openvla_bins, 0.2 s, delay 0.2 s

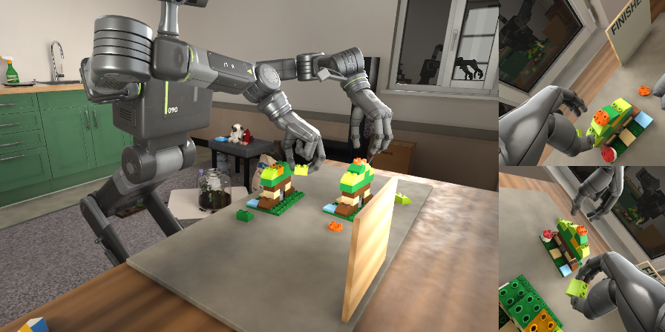R 128 1 791, -1 95 30, 97 8 -23, 26, tips 15 27 124, 23 67 125, 5 67 125, -10 42 56, -22 41 51. L 294 -51 815, -1 95 31, -54 -27 80, 41, tips 15 -18 124, 24 -74 125, 6 -75 126, -10 -40 66, -21 -40 59. Base. Camera 1117, 1 -95 -31

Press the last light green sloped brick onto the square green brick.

122 120 155 127 146 134 28 127 128 128 128 128 128 128 128 128 128 128 128 128 128 128 157 144 140 128 140 132 109 128 128 128 128 128 128 128 128 128 128 128 128 128 128 128 128 128 128
